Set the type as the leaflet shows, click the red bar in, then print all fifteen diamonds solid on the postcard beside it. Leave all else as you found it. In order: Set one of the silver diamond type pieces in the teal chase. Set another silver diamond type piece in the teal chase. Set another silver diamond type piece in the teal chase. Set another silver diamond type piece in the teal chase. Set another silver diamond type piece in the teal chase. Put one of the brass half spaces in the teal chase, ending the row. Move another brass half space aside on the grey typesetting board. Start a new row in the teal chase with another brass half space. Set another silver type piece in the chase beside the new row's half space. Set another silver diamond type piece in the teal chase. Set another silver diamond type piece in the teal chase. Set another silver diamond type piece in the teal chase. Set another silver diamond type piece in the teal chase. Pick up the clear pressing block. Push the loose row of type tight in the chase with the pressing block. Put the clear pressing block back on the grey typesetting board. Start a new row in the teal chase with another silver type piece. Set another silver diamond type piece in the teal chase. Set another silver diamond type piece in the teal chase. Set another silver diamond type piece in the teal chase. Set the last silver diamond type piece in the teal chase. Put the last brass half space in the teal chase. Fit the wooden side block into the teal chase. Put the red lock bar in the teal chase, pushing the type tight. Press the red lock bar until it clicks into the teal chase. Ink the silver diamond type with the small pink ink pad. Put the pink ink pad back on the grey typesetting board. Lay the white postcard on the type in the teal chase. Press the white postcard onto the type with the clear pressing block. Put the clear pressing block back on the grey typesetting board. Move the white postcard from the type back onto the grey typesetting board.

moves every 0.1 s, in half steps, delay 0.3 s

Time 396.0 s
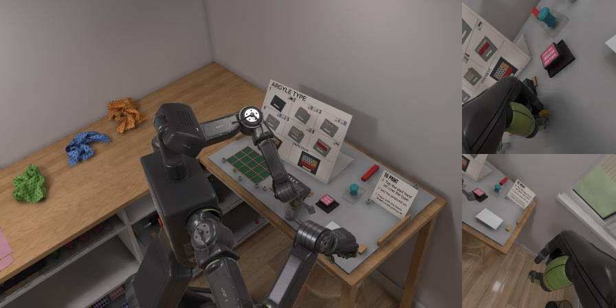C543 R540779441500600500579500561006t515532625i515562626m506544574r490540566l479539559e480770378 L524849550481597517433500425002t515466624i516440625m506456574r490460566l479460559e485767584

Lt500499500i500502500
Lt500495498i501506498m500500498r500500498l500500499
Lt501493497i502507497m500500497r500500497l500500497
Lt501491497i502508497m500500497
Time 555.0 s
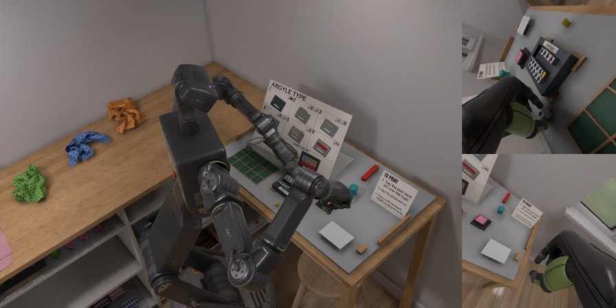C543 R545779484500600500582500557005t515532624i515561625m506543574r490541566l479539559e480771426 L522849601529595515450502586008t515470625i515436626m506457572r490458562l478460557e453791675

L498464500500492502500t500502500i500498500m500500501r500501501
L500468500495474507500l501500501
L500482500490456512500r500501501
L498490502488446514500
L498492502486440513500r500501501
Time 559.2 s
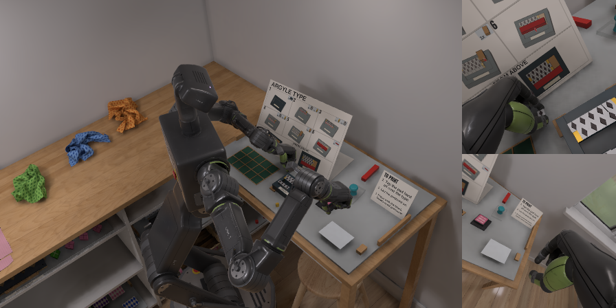C543 R545779484500600500582500557005t515532624i515561625m506543574r490541566l479539559e480771426 L522849601512598483418500443001t515466625i516442626m506457574r490460566l479460559e457814661

Lt501491498m500500497r500500497l500500498
Lm500500497l500500498
L498494500m500500497r500500497l500499498
L498474498m500500497l501499498e513488502
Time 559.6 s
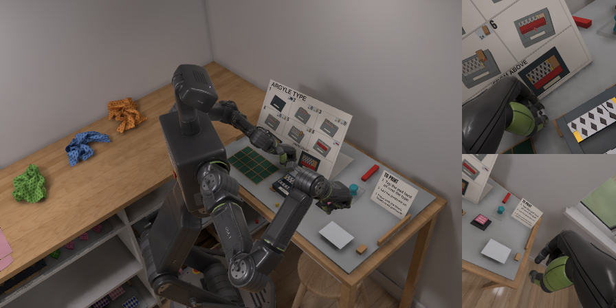C543 R545779484500600500582500557005t515532624i515561625m506543574r490541566l479539559e480771426 L522849601511598483418500443000t515465624i516442626m506457570r491460562l479460557e457814661

L496452491e526484497
L496436464500496500500m500499497r499499498l500499498e552490472
L494434436500494500500
L495444416
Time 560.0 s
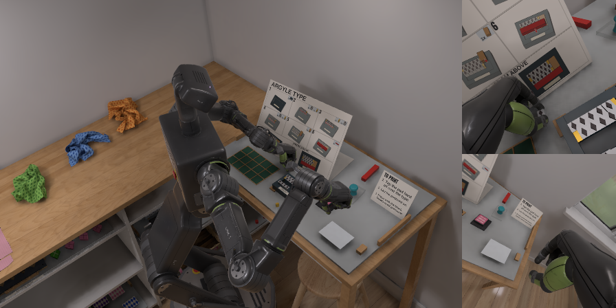C543 R545779484500600500582500557005t515532624i515561625m506543574r490541566l479539559e480771426 L522847601511598483418500443001t515465624i516442626m506456567r491460560l479460554e458813661

L495460407500496500500r500498499e592470426
L494480410500494502500e599430439
Re504506501 L494498420502494502500e585430440
L494516432e559454443
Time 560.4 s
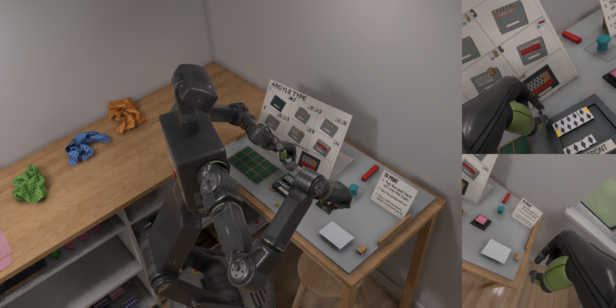C543 R545779484500600500583500557005t515532624i515561625m506543574r490541566l479539559e480771426 L521833586512598483420500440001t515465624i516442626m507455565r490459558l478459552e476810646

L495526450500498500500e535474457
L495522472e518486474
L496510491
hold
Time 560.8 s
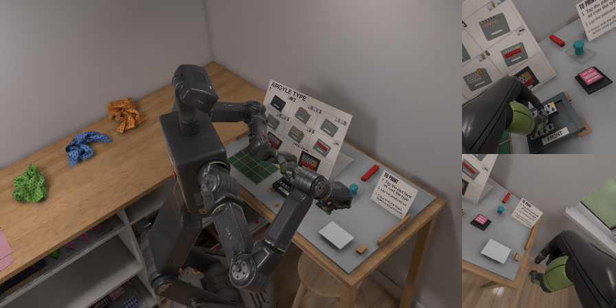C543 R545779484500600500582500557005t515532624i515561625m506543574r490541566l479539559e481771426 L521834569512598485422500438001t515465624i516442626m507455564r490458557l478459552e490799635

hold
hold
L498510500500496500500e503500493
L498520500500492500500e504500491
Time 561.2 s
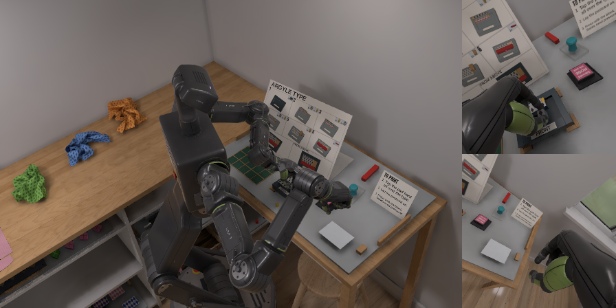C543 R545779485500600500582500557005t515532624i515561625m506543574r490541566l479539559e481771426 L520837567512598484422500437001t515465624i516442626m507455564r490458557l478459552e490798634

L496526501500492500500e505496493
L496524501e503496495
L496518501
L494510501
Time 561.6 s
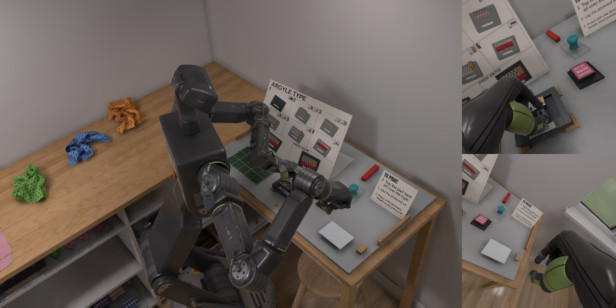C543 R545779484500600500582500557005t515532624i515561625m506543574r490541566l479539559e481772426 L521840567513598485424500434001t515465624i516442626m507455564r490458557l478459552e491798633

L492506501
L492502503
L495500505
Lt501494499i501507498
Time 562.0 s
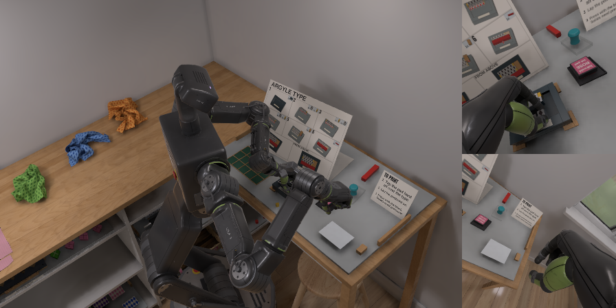C543 R545779484500600500582500557005t515532624i515561625m506543574r490541566l479539559e481771426 L520844566513598485425500434001t515465624i516442626m507455564r490458557l478459552e491799633

Lt500498499i500502499
Lt500501500i500499500
Lt500503500i500497500
Lt500504500i500497500
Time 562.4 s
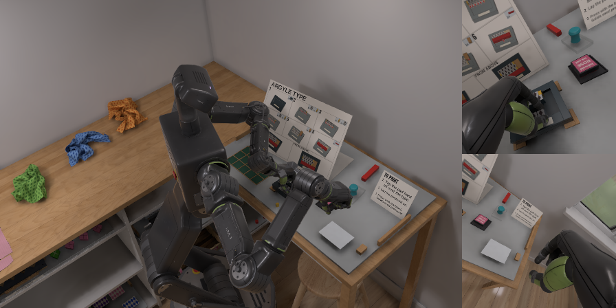C543 R545779484500600500582500557005t515532624i515561625m506543574r490541566l479539559e481771426 L519844567513598485425500434001t515465625i516442626m507455564r490458557l478459552e490799634

hold
hold
Lt500502500
Lt500502500
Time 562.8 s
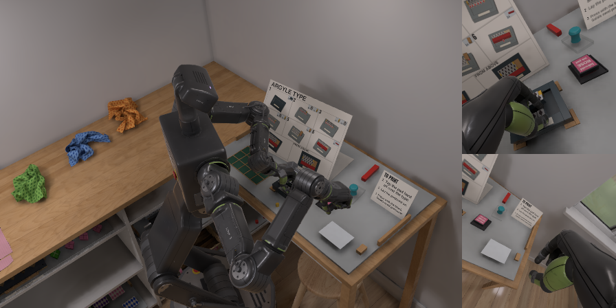C543 R545779484500600500582500557005t515532624i515561625m506543574r490541566l479539559e481771426 L519844567513598485425500434005t515467624i516439626m507455564r490458557l478459552e490799634

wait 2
L496474501t500502501e510480498
L496448501e522450498
L498428500t500499500i500499499m500500502r500500502l500501502e530422499
L498424502t500497500r500500504e528412497
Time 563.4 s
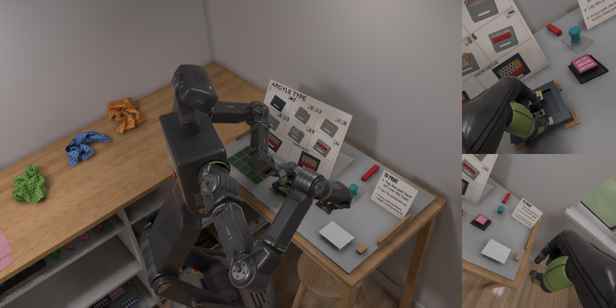C543 R545779484500600500582500557005t515532624i515561625m506543574r490541566l479539559e481771426 L519844567513598485425500434007t515469624i516438626m507455564r490458557l478459552e490799634

L496448501i499500500m500503505r500501503l501502503e516444497
Lm500502505r500501502l501502503
Li500501500m500500503r500503504l501501503
Lm500500502r500502504l500501503
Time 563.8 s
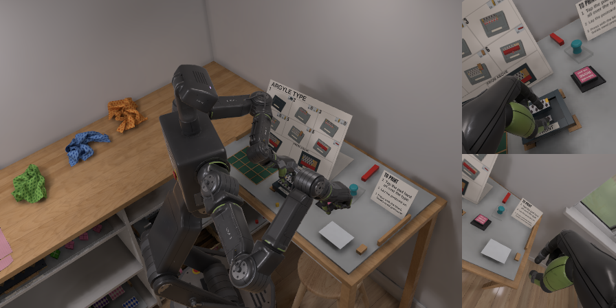C543 R545779484500600500582500557005t515532624i515561625m506543574r490541566l479539559e481771426 L519831567513598485425500434008t515470625i516438625m507455566r490458559l478459554e496784633

L498498502m500500502l500500502 B499500500
Lm500500502r500500502l500500502 B492495500
Lm500500502 B479486500
Lm500500502r500499501 B468478500
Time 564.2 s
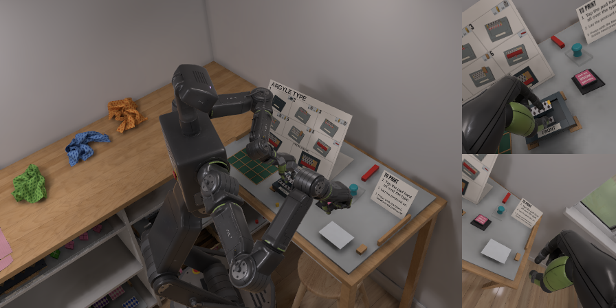C543 R545779484500600500582500557005t515532624i515561625m506543574r490541566l479539559e481771426 L519829567513598485425500434005t515468625i516438626m507457570r490460564l479461557e496782633

Lm499499502 B463475499
B467478499
B478485499
B493493497
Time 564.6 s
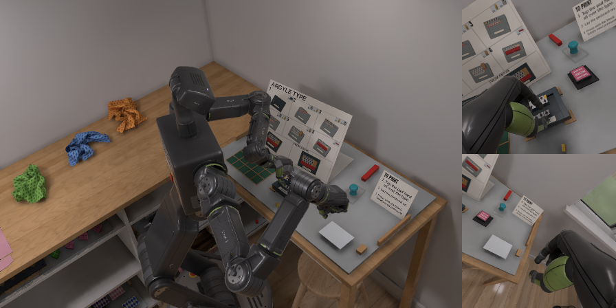C543 R538779476500600499582500557005t515532624i515561625m506543574r490541566l479539559e471772415 L512829558513598485425499434005t515468625i516439625m507457573r490460566l479461559e488782621

B504491484
B510483467
B512474452
B512471448
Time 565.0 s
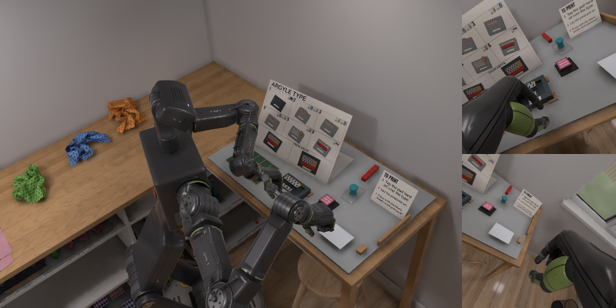C543 R530779465501600500583499556005t515532624i515561625m506543574r490541566l479539559e467770407 L506828548513598485424500435005t515468625i516439625m506456574r490460566l479461559e486782615

B510474455
B507483470
hold
hold
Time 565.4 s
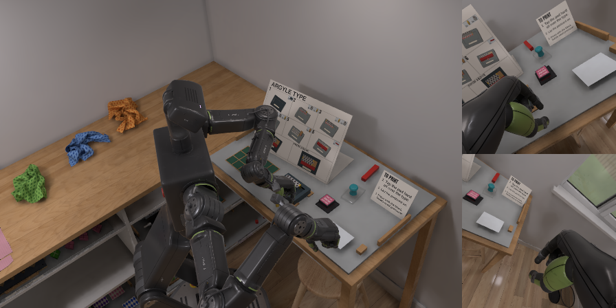C543 R531779446500600499589501545005t515532624i515561625m506543574r490541566l479539559e459772396 L516829531511598483417499444005t515468625i516439625m506456574r490460566l479461559e501782599

hold
hold
hold
hold
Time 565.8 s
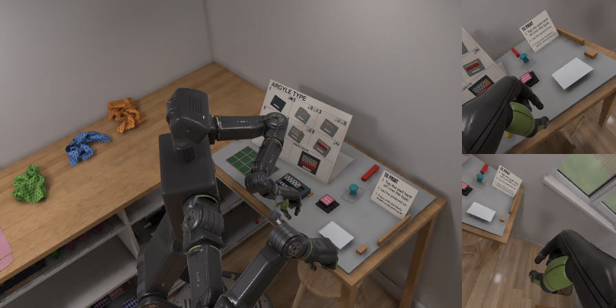C543 R528779438500600499591500541005t515532624i515561625m506543574r490541566l479539559e455771391 L518828523510598483414500448005t515468625i516439625m506456574r490460566l479461559e507782593

hold
hold
hold
hold
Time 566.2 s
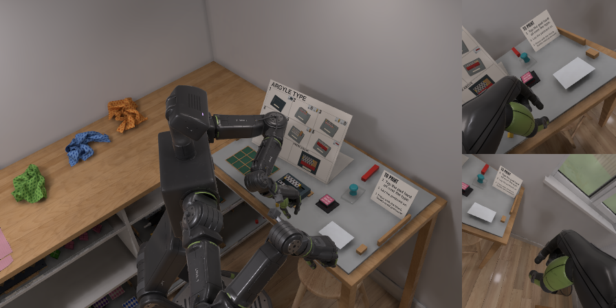C543 R528779436500600500591500541005t515532624i515561625m506543574r490541566l479539559e454771391 L518829522510598483414500449005t515468625i516439625m506456574r490460566l479461559e507782592

L491500518507502503500t500504500i499496500e503482506
L482506536514504508500e505460515
L474512556518506511500e503442526
L468520571521508513500e499436527
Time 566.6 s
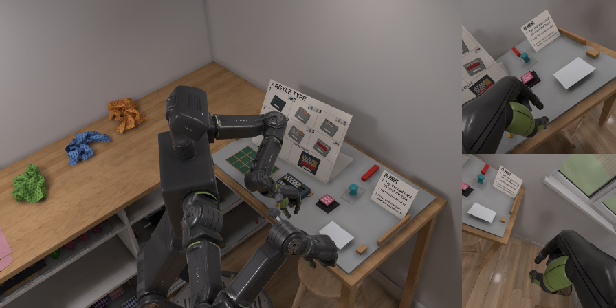C543 R528779437500600500591500541005t515532624i515561625m506543574r490541566l479539559e455771391 L518829523510598483414500449005t515468625i516438625m506456574r490460566l479461559e507781593

L466526581525508514500e496454533
L464534584527508513500i500499500e492486534
L467532573525508512500e494486525
L472530560522506510500e499478508
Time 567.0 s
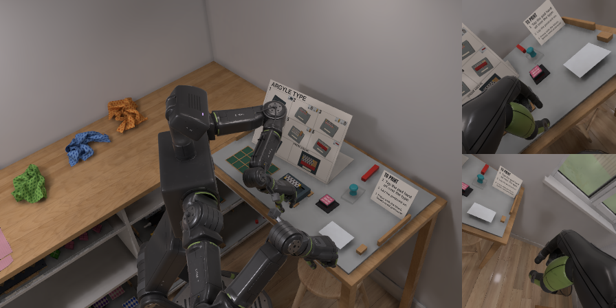C543 R528779437500600500591500541005t515532624i515561625m506543574r490541566l479539559e455771391 L512833536502600497412500453011t515472625i515435625m506456574r490460566l479461559e507770599

L478524547518504509500e500480500
L484518533513504506500e500492502
L491510520
L495502507502502502500
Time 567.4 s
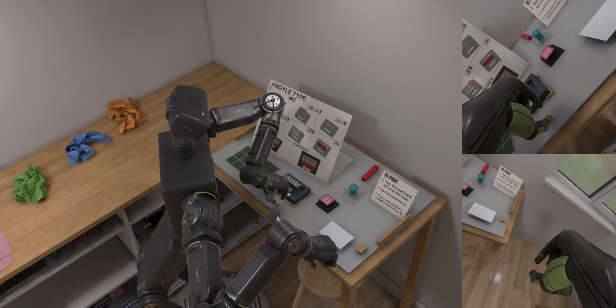C543 R528779437500600500591500541005t515532624i515561625m506543574r490541566l479539559e455771391 L506839550494599513410500457011t515472625i515435625m506456574r490460566l479461559e506767603

hold
hold
hold
hold
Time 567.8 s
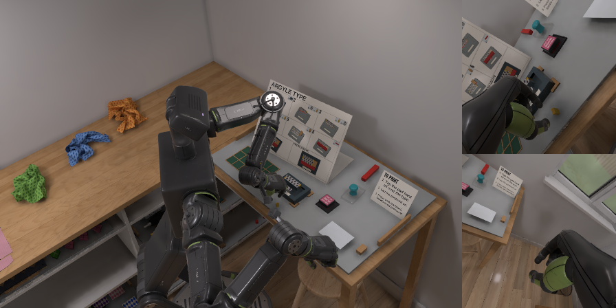C543 R528779437500600500591500541005t515532624i515561625m506543574r490541566l479539559e455771391 L504842555492598519409500460011t515472625i515435625m506456574r490460566l479461559e506766603

hold
hold
L496500501
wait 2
L498498502
L502504500
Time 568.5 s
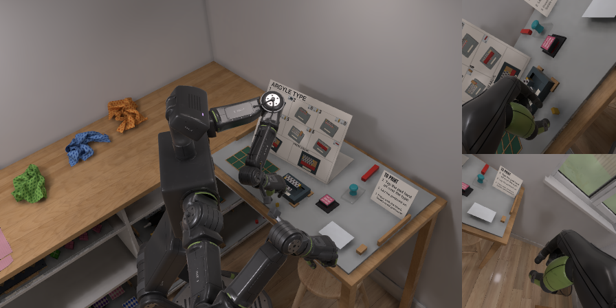C543 R528779437500600500591500541005t515532624i515561625m506543574r490541566l479539559e455771391 L504842555492598519409500459011t515472625i515435625m506456574r490460566l479461559e506766603

L509514494
L509520492
L506522497500502500500
L500522500
L496516503
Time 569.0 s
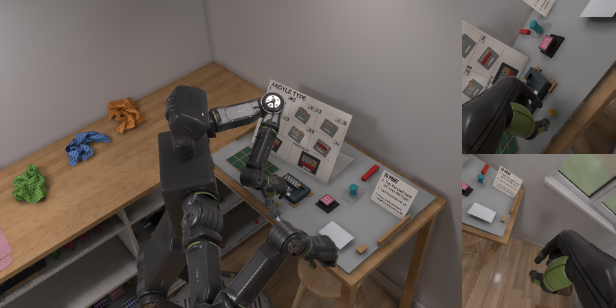C543 R528779437500600500591500541005t515532624i515561625m506543574r490541566l479539559e455771391 L505844554492598519409500459011t515472625i515435625m506456574r490460566l479461559e506767602

L498510502
L498506500
L498504500
hold
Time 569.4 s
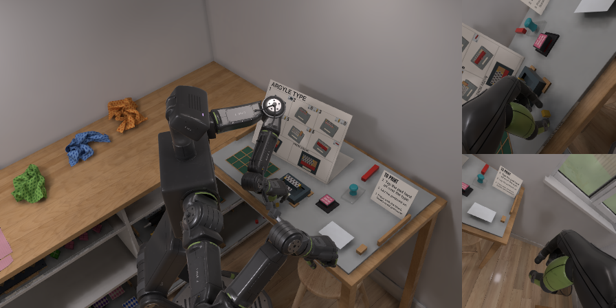C543 R528779437500600500591500541005t515532624i515561625m506543574r490541566l479539559e455771391 L506848553492598519408500460011t515472625i515435625m506456574r490460566l479461559e506771601

hold
Lt500493500i500505500
hold
Lt500494500i500505500
Lt500494500i500505500
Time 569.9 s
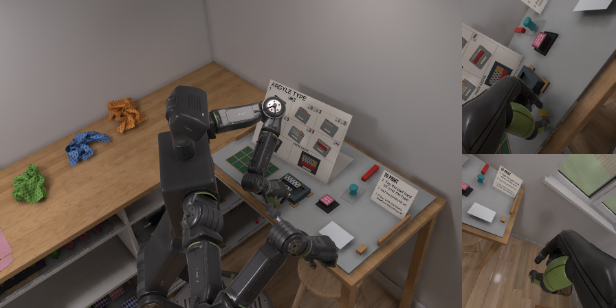C543 R528779437500600500591500541005t515532624i515561625m506543574r490541566l479539559e455771391 L506849553492598519408500460011t515472625i515435625m506456574r490460566l479461559e506771601

Lt500494499i501505500
Lt500497499i500502499
Lt501494497i501506497m500500498r500500499l500499499
Lt501492497i501508497m501500497r500500497l501500497
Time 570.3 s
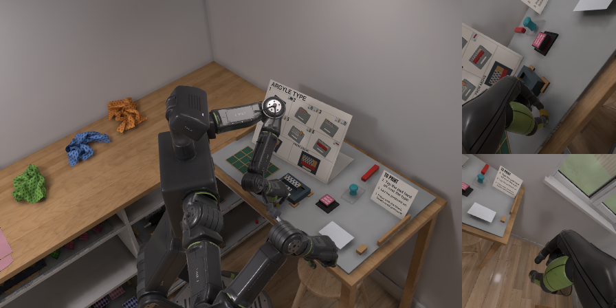C543 R528779437500600500591500541005t515532624i515561625m506543574r490541566l479539559e455771391 L506849553492598519408500460001t515465625i516440626m506456574r490460566l479461559e506771601

Ll501500497
Lm500500497r500500497l501500497
Lm500500497r500500497l500500498
Lm500500497l500500498
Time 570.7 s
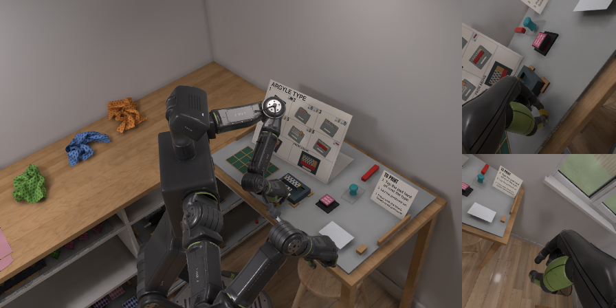C543 R528779437500600500591500541005t515532624i515561625m506543574r490541566l479539559e455771391 L506849553492598519408500460001t515464624i516441625m506456573r490460565l479461558e506771601

Lm500500497r500500497l500499498
L498494502
L498476502m500500497r500499498l500499498
L503458506500496500500
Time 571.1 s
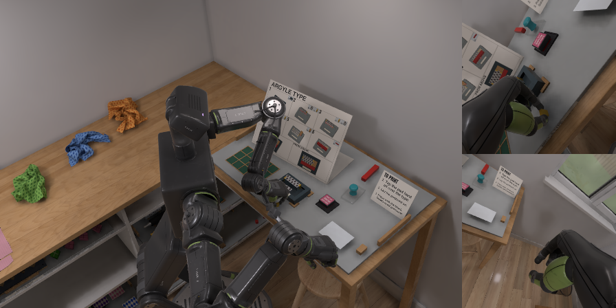C543 R528779437500600500591500541005t515532624i515561625m506543574r490541566l479539559e455771391 L506849553492598519408500460001t515464624i516441625m507456569r490460561l479461555e506771601

L522448520500486500500e495444515
L545448534500476500500m500500498r499499499l500499499e490428522
L556458541500472500500e485446531
L556472541500474500500e485472531
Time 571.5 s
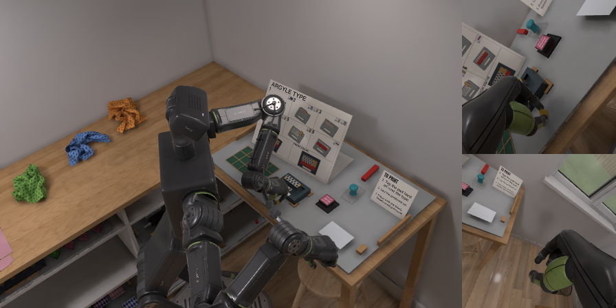C543 R528779437500600500591500541005t515532624i515561625m506543574r490541566l479539559e455771391 L507843554491598519409500458001t515464624i516441625m507456566r491459558l479460553e506765603

L545492534500478500500
L531506527500484500500
L515508514500492500500
hold
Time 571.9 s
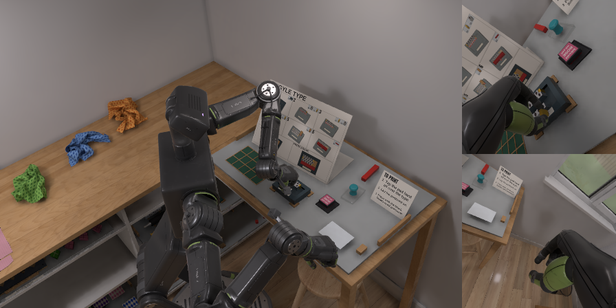C543 R528779437500600500591500541005t515532624i515561625m506543574r490541566l479539559e455771391 L519836562488598517419500442001t515464624i516441625m507456564r490458558l478459552e503757610

L498498500
hold
L498500502
L500508502500496498500
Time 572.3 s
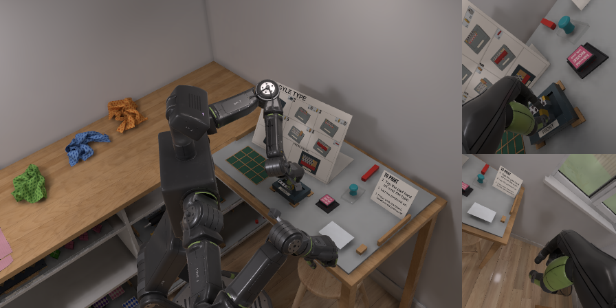C543 R528779437500600500591500541005t515532624i515561625m506543574r490541566l479539559e454771391 L522837564486598516422499437001t515464624i516441625m507456564r490458558l478459552e503758610

L500518500500492498500
L500524498500494500500
L498526500
L496520501
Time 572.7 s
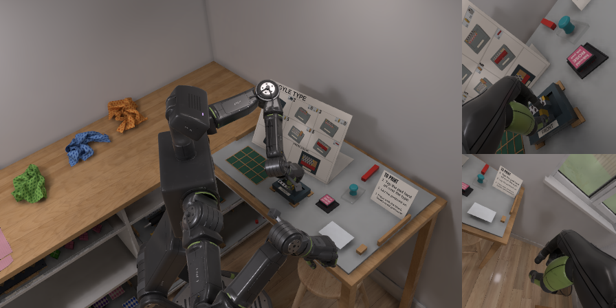C543 R528779437500600500591500541005t515532624i515561625m506543574r490541566l479539559e454771391 L522839564487598516423500436001t515464624i516441625m507456564r490458558l478459552e503760610

L494512501
L492504503
L491502506
hold
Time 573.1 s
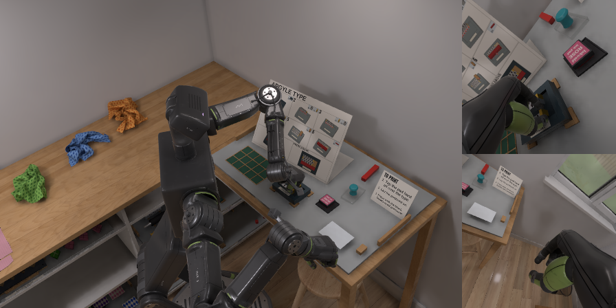C543 R528779437500600500591500541005t515532624i515561625m506543574r490541566l479539559e454771391 L522844564486598516425500434001t515464624i516441625m507456564r490458558l478459552e504763609

Lt501495499i501505499
Lt500498500i500502500
Lt500501500i500499500
Lt500503500i500498499
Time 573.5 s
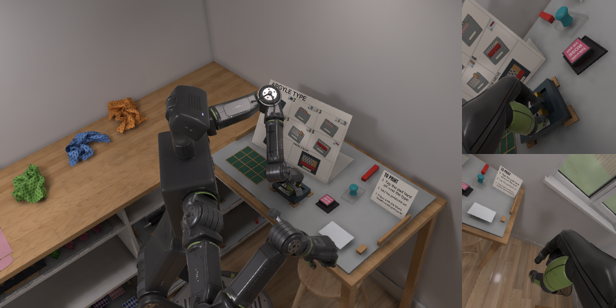C543 R528779437500600500591500541005t515532624i515561625m506543574r490541566l479539559e454771391 L521844564487598516425500434000t515464624i516441625m507456564r490458558l478459552e504763609

Li500499499
hold
hold
Lt500503500
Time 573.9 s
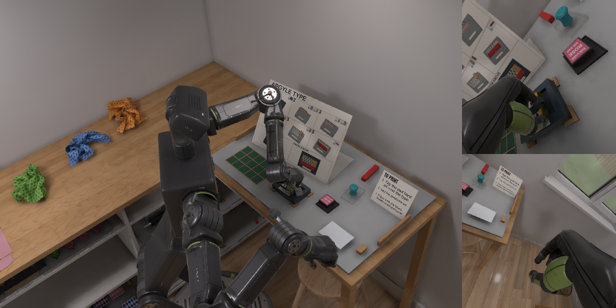C543 R528779437500600500591500541005t515532624i515561625m506543574r490541566l479539559e455771391 L521844564486598516425500434002t515464624i516439625m507456564r490458558l478459552e503763609

Lt499504501
hold
Lt499504501
Lt499504501
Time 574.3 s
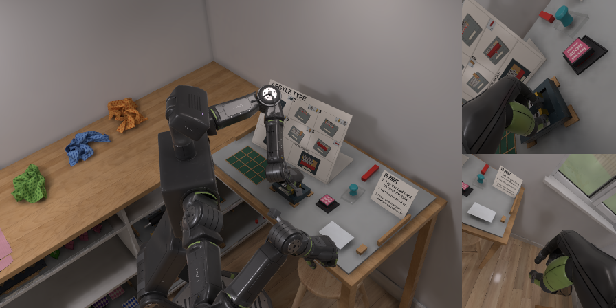C543 R528779437500600500591500541005t515532624i515561625m506543574r490541566l479539559e455771391 L521844564486598516425500434003t515465623i516438625m507456564r490458558l478459552e503763609

Lt499504501
hold
R499500504t500493500i500506500 L496498503t500504501
R511506518500498500500t500483500i500516500 L495480505t500504501
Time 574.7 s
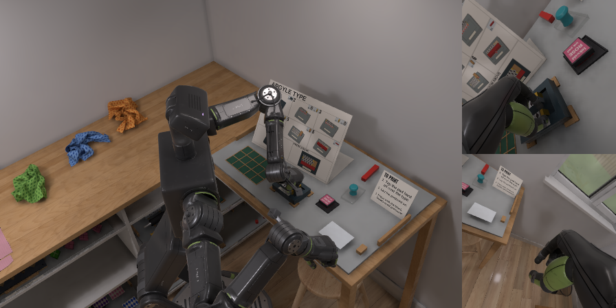C543 R528779437500600500591500541005t515532624i515561625m506543574r490541566l479539559e455771391 L521844564486598516425500434003t515466624i516438625m507456564r490458558l478459552e503763609

R527514538500496500500t500485500 L495456507500502500500e494468509
R543532555500492500500 L491434520500508498500t501500500m500501503r500500502l500501502e483448528
R551550566500490498500 L486418533497514496500m500503504r500500504l500500503e466438549
R554566572500490498500 L482404546495520497500t501499499m500500507r500501503l500501503e446434571
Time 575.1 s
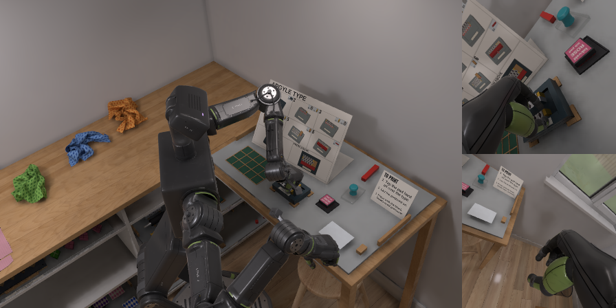C543 R531781440500600500591500542025t515519624i516574626m506544574r490541566l479539559e457769391 L521840565486598516424500435007t514469625i516438625m507456564r490458558l478459552e503760610

R556578575500488498500 L479398555496522499500m500500505r500500502l501503504e428434582
R558584575500488498500 L478396557495524497500t500499500r500500502l501502503e410440588
R556588573500490498500 L476398559493524497500m500500502r500500502l501501503e394456588
R556588571502490498500 L477400561494524499500m499500502r500500502e383470584
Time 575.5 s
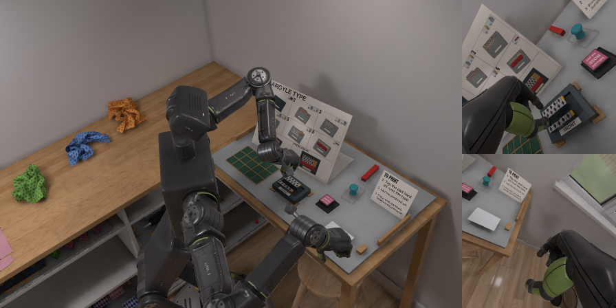C543 R543795455499600500587501549029t515516624i515577625m506544574r490541566l479539559e468763393 L518820574491598515416500445005t515468624i516438625m507457570r490459561l478460556e492746625

R556588571502490498500 L475402564496524499500r500500502
R556590573500490498500 L474404568496524499500m500499502r500500502l500500501
R556588573500490498500 L474406570494524499500
R556584571502488498500 L473410576494524499500r500501501
